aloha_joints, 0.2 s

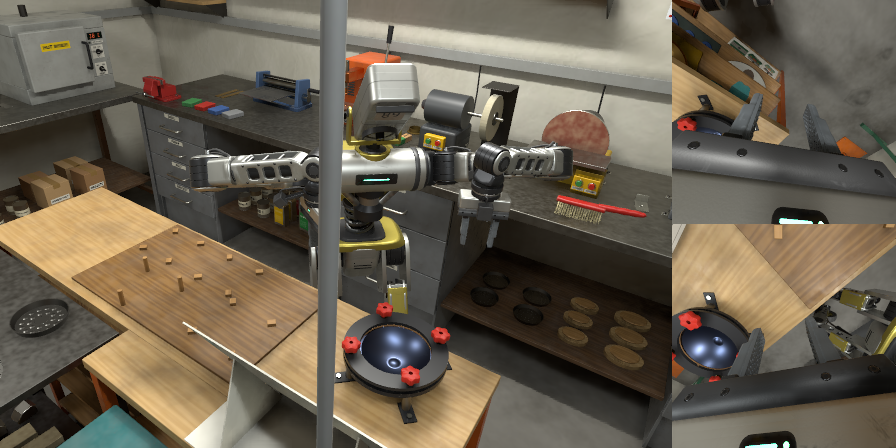R joints 116 49 -89 110 -66 103 138, 379 -191 213, 0 0 -100, -96 -28 0, 52. L joints 115 48 -87 110 -67 104 -133, 379 190 212, 0 1 -100, 30 95 1, 52. Torso joints 380. Base. Camera 1298 -297 823, -85 13 -51, 14 99 3
[2.000, 0.843, -1.520, 1.913, -1.175, 1.821, -2.325, 0.47, 2.028, 0.852, -1.553, 1.914, -1.157, 1.798, 2.403, 0.47, 0.380, 0.000, 0.000, 0.000]

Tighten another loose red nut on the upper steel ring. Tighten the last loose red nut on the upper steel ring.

done
